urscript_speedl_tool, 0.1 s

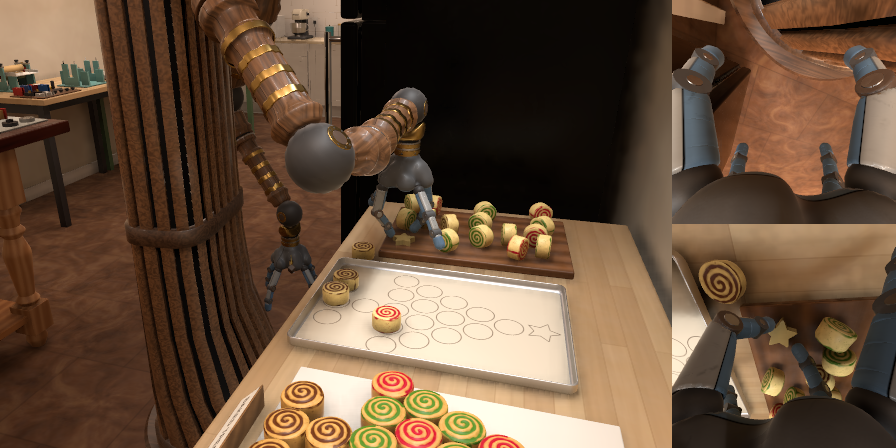R 154 510 1224, -1 100 0, 90 1 43, 43, tips 0 -31 179, 146 0 158, 0 31 179, -146 0 157. L -150 918 1645, -1 100 0, -63 0 -77, 195, tips 0 110 179, 110 0 179, 0 -110 179, -110 0 179. Base. Camera 1442, 0 38 93, 100 0 0

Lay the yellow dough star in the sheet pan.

speedl(in_tool([-0.001, -0.001, 0.047, 0.00, 0.00, 0.00]), a=5) # right
rq_move(199) # right
set_thumb([0.000, 0.000, 0.000]) # right
set_index([0.000, 0.000, 0.000]) # right
set_middle([0.000, 0.000, 0.000]) # right
set_ring([0.000, 0.000, 0.000]) # right
speedl(in_tool([0.000, 0.000, 0.000, 0.00, 0.00, 0.00]), a=5) # left
rq_move(0) # left
set_thumb([0.000, 0.000, 0.000]) # left
set_index([0.000, 0.000, 0.000]) # left
set_middle([0.000, 0.000, 0.000]) # left
set_ring([0.000, 0.000, 0.000]) # left
set_base([0.000, 0.000, 0.00])
